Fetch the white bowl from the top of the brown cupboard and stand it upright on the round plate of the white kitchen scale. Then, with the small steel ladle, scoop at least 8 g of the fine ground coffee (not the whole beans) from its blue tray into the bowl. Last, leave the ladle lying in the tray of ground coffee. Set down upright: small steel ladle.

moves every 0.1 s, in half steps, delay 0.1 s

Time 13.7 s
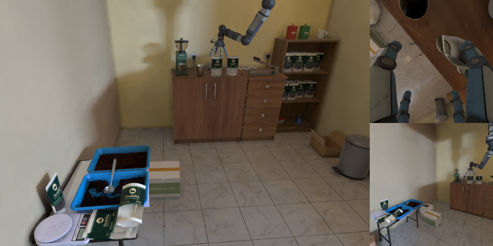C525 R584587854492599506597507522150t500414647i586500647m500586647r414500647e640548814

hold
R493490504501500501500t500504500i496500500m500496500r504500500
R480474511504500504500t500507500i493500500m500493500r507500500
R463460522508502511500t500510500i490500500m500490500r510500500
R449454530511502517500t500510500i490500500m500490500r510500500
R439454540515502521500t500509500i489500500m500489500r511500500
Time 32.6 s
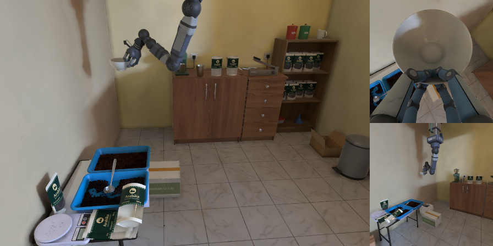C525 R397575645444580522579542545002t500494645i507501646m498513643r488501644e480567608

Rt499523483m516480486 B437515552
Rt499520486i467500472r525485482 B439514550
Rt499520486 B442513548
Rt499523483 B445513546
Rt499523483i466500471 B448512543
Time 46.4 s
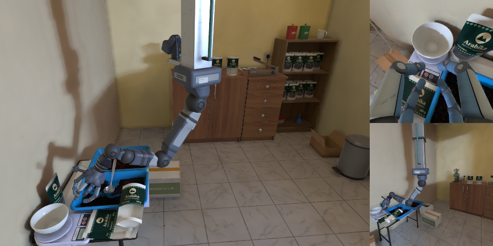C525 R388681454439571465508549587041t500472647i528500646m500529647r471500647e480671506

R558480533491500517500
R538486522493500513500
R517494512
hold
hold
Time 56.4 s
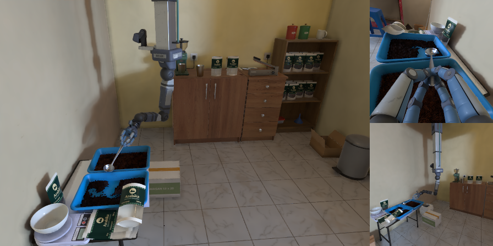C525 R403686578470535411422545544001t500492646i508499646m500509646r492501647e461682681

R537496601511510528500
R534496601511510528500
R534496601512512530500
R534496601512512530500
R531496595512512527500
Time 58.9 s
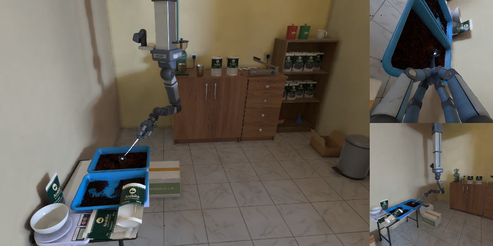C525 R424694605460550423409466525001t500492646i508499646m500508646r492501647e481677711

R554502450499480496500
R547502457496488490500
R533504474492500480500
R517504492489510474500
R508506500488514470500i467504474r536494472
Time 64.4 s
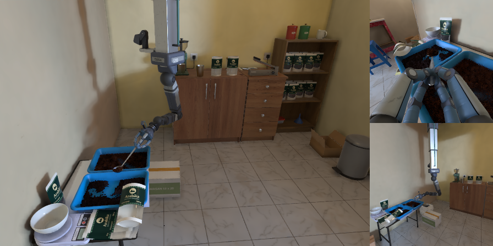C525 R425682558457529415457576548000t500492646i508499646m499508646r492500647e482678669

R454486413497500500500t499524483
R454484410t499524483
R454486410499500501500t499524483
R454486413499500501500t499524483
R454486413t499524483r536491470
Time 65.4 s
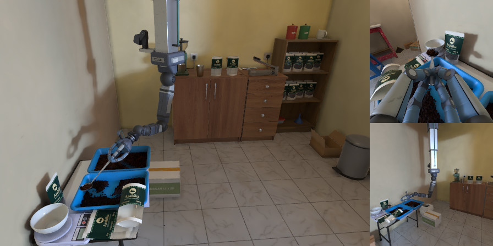C525 R399674509456526414455577546000t500492646i508499646m499508646r492500647e456676620

R450492415501500504500t498524483
R449494416506500509500t498524483
R446498419508498514500t498524483
R446504422511496517500t498524483
R447510431515496519500t498524483
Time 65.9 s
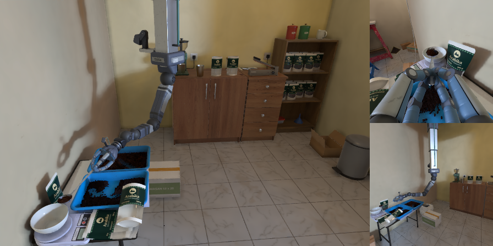C525 R385673486455527415448570549000t500492646i508499646m499508646r492500647e444661598

R451516444517496520500t498524483
R460518458515496519500t498524483m502467473
R471516473514494520500t498524483
R485510487519488531500t498524483
R496504499528484548500t498524483
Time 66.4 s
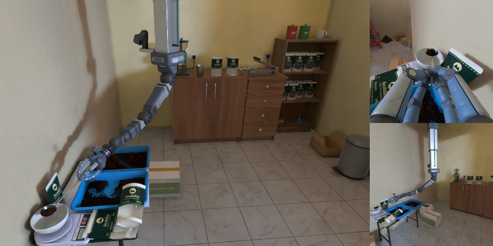C525 R375677475454530416432548555001t500492646i508499646m499508646r492500647e436644585

R500502503536478563500t498524483
R503500500540474573500t498525482
R500498500543472578500t498525482
R500500500546470581500t498524483
R500502500548470584500t498524483
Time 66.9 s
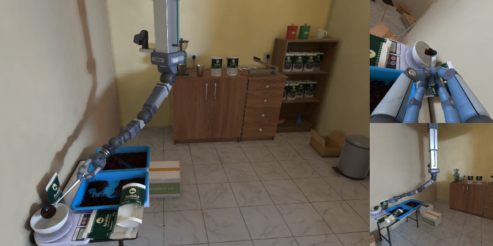C525 R375677476454530417412473539000t500492646i508499646m499508646r492500647e436644585

R500500500547470585500t498524483
R501498499546468584500t498524483
R500500500546468584500t498525483
R499500501546470581500t498525483
R500500500543474575500t498524483
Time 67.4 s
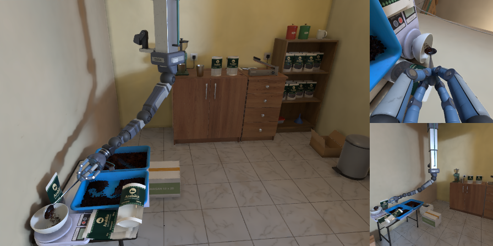C525 R375677476454530416458410490000t500492646i508499646m499508646r492500647e436644585

R500500500536478566500t498524482i468504475
R500500500526482550500t498524482
R500500500515490527500t498524482
R500500500506496509500t498524483
Rt498524483
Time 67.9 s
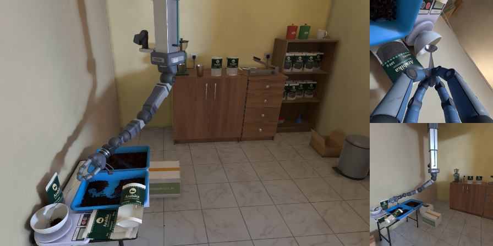C525 R375677476454531417496405468000t500492646i508499646m499508646r492500647e436644585

Rt498524483
Rt498524483
Rt498524483
Rt498524483
R500500500489506483500t498524483
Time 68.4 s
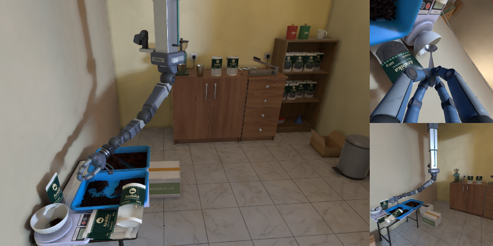C525 R375677476454531417496405468000t500492646i508499646m499508646r492500647e436644585

R500500500476516459500t498524483
R500500500464524437500t498524483
R500498500456528423500t498524483
R500500500453530415500t498524483
R500500500450532412500t498524483
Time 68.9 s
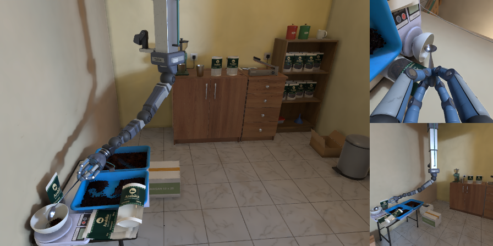C525 R375677476454530417438422505000t500492646i508499646m499508646r492500647e436644585

R500500500450532412500t498524483
R500500500450532412500t498524483
R499500501452532416500t498524483
R500500500456528423500t498524483
R517492512470516449500t498524483
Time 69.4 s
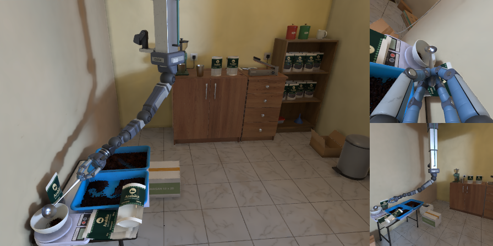C525 R375677476454530417412500548000t500492646i508499646m499508646r492500647e436644585

R535482527483506480500t498524483
R549482542492500497500t498524483
R552486556494498500500t498524483
R550490571t498524483
R550498583499498501500t498524483
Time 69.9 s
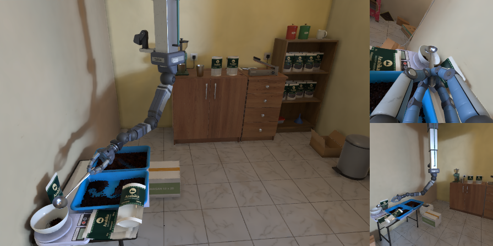C525 R387673488455528415414512549000t500492646i508499646m499508646r492500647e446664601

R551504587t498524483
R544504588t498524483
R537504592500500503500t498524483
R527508597501504504500t498524483
R516510599503506503500t498524483
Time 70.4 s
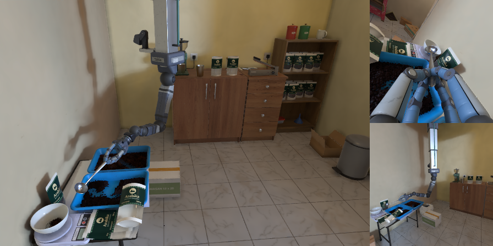C525 R399674514455528415414511550000t500492646i508499646m499508646r492500647e457677623

R509510601503506503500t498524483
R503512600503508506500t498524484i468504476m503468473r536490470
R500514603503510506500t498524484
R502512602504512504500t498524484
R503512600504512504500t498524483
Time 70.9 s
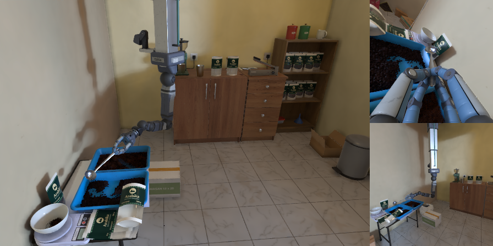C525 R400678542447529420418506557000t500491646i508499646m499508646r492500647e468682645

R503512600504512504500t498524483m503468474
R504512602503512503500t498524483
R506514600503514503500t498524483
R509514598504516504500t498524483
R509512598504516504500t498524483
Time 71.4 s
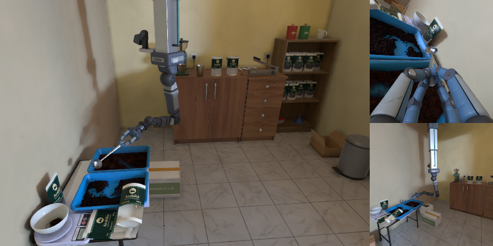C525 R402681570437530429425501567000t500491646i508499646m499508646r492500647e484679663

R510512596504516504500t498524483
R512512595504518504500t498524483
R512512595503520503500t498524483
R512514592503520503500t497524483e576460526
R512512578504518504500t497524483e566464514
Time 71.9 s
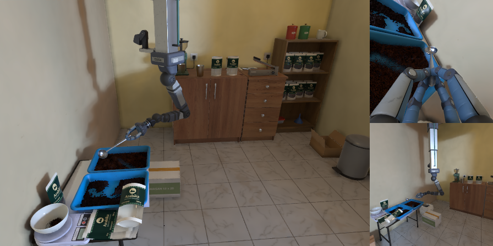C525 R405685596425531441438497578000t500491646i508499646m499508646r492500647e504670675

R509508558503514503500t497524483
R504504535500510503500t497524483
R498502516t497524483
Rt497524483
Rt497524483
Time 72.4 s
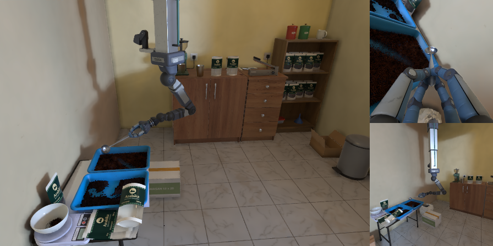C525 R406686605420530447444495582000t500491646i508499646m499508646r492500647e511666676

Rt497524483
R500500500t497524483
R497502500503500500500t497524483
R489506506510502499500t497524483e486508503
R480510511518502499500t497524483e493512476
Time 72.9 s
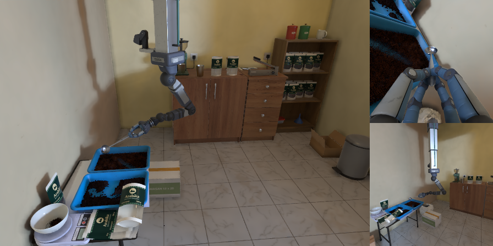C525 R405687606420532449444493583000t500491646i508499646m499508646r492500647e510667676

R472516517530502499500t497524483e505518436
R470522515535498499500t497524483e497522436
R479528504535492499500t497525483e479520467
R492528491530484499500t497525483e472516497
R516520468520478500500t497524483e474508519
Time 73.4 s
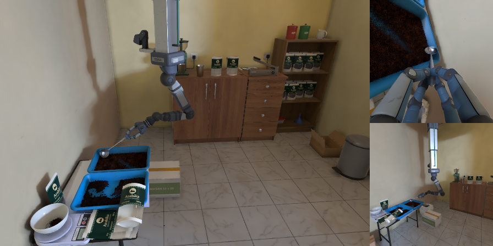C525 R399693608423546456440469574000t500491646i508499646m499508646r492500647e507672666

R536510448511472500500t497524483e478502529
R545504440504472499500t497525483e478500532
R547502437500472500500t497525483m503469475e474500531
R548502434500470500500t497525483e470504529
R547502440497476497500t497525483e470504521
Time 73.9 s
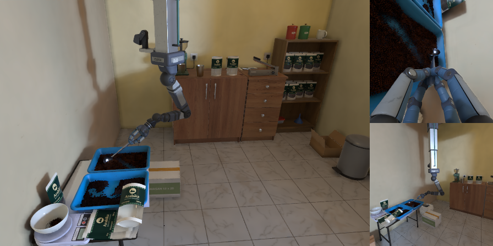C525 R411695592436548440423465554001t500491646i508499646m499508646r492500647e500672674

R533502459487490487500t497525483
R520502478480504480500t497525482
R513504487478512477500t497525482
R509506494476514476500t497525482
R507506499476516476500t497525482
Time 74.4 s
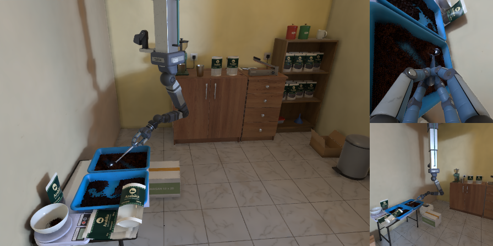C525 R416696586442547434421488560001t500491646i508499646m499508646r492500647e498672676

R509504497476516476500t497525483
R506504497476516476500t497525482
R506506497478516474500t497525482m504469475
R507506496478516474500t497525482
R506504497476516476500t497525482e507498502
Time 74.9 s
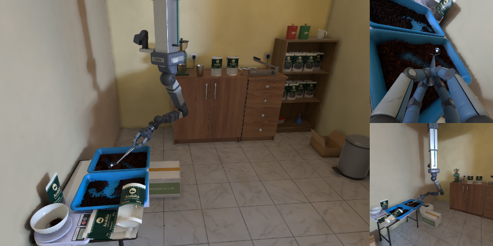C525 R417697585443546433433521571001t500491646i508499646m499508646r492500647e496672679

R506504500476514476500t497525482
R507506499476514476500t497525482i469504476
R506504497476514476500t497525482
R504498499478514477500t497525482e494496514
R507482502473514481500t497525482
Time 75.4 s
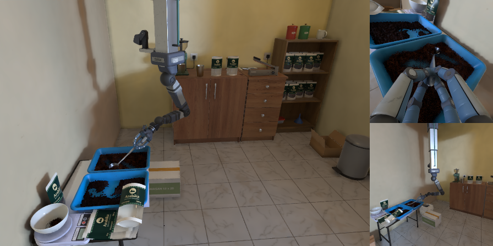C525 R419698585443544431451550572001t500491646i508499646m499508646r492500647e499671679

R507464504470514484500t497525482e515490510
R507450507469514485500t497525482e531488500
R506444506469512488500t497525482e514486517
R504454507473508493500t497525482e491488534
R501468507482506496500t497525482e488492528
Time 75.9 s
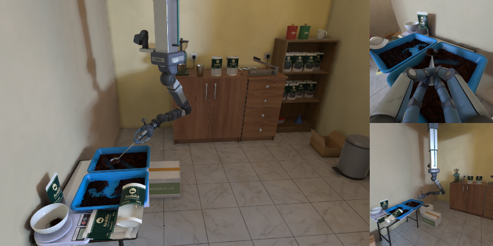C525 R420686587440532427467573559001t500491646i508499646m499508646r492500647e501667684

R500484503490504498500t497525483m504469476
Rt497525483
Rt497525482
Rt497525482
Rt497525482
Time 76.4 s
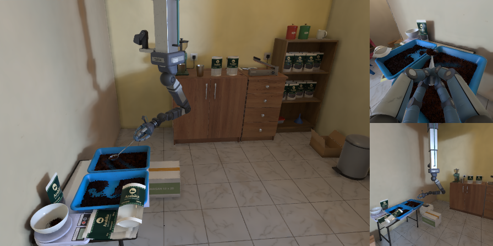C525 R420683587439529427469576557001t500491646i508499646m499508646r492500647e501667685

Rt497525483
R500498500t497525483
Rt497525482
Rt497525482
Rt497525482
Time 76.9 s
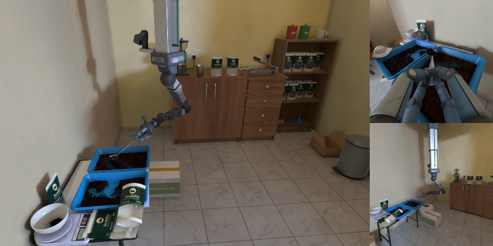C525 R420683587439529427469576557001t500491646i508499646m499508646r492500647e501667685

Rt497525482
Rt497525482
Rt497525482
Rt497525482
Rt497525482m504470476
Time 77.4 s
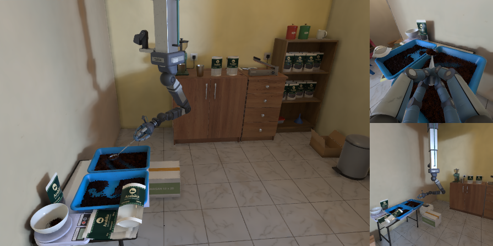C525 R420683587439529427469576557001t500491646i508499646m499508646r492500647e501667685

R499500493t497525482
R490498473499496501500t497525482
R481494449499494501500t497525482
R471488422497492500500t497525482
R466488408499490499500t497525482i469503477
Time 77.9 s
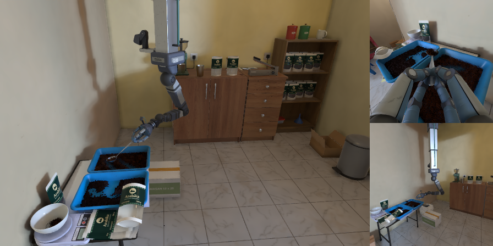C525 R416682577442528424466577555001t500491646i508499646m499508646r492500647e493673677

R466488402500490500500t497525482
R469488402499492501500t497525482
R470488401499492501500t497525482
R470488401499492501500t497525482
R472488399499492501500t497525482
